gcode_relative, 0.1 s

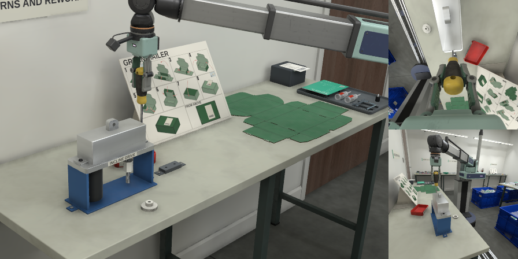R 618 -632 1074, 0 0 -100, -8 -100 0, 31. Camera 1678 520 1581, -69 -62 -38, -68 73 5

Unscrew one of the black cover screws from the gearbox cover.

G91 G1 X0.7 Y-0.9 Z-0.8 A0.4 B-0.3 C12.2 S27.4
